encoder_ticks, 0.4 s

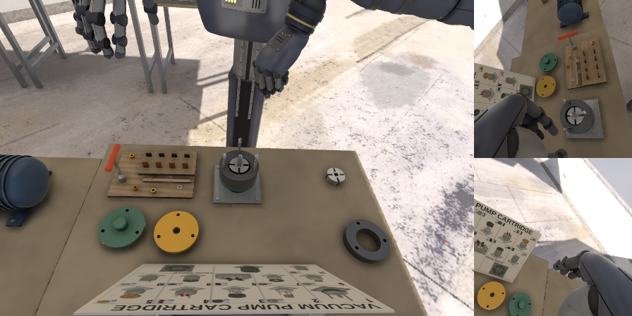R joints 105 33 -75 111 -106 98 -106, 510 -85 1316, 0 0 -100, 100 0 0, 96, tips 15 -12 123, 21 106 124, 4 106 125, -13 107 122, -28 104 102. L joints 97 54 -88 138 84 -75 40, 351 127 1161, -18 19 -96, -67 70 26, 11, tips 15 -28 124, 15 -64 126, 7 -44 74, -10 -40 66, -22 -39 60. Torso joints 837. Base. Camera 864 145 1490, -65 -11 -75, -23 97 6
3245,2427,1190,3306,839,3166,839,96,15,-12,123,21,106,124,4,106,125,-13,107,122,-28,104,102,3148,2660,1050,3623,3009,1191,2504,11,15,-28,124,15,-64,126,7,-44,74,-10,-40,66,-22,-39,60,837,0,0,2048

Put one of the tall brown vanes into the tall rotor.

3246,2427,1191,3305,840,3166,838,96,15,-12,123,21,106,124,4,106,125,-13,107,122,-28,104,102,3108,2505,1004,3609,2824,1164,2781,3,15,-34,123,16,-56,124,7,-44,72,-10,-40,64,-21,-40,59,836,0,0,2048
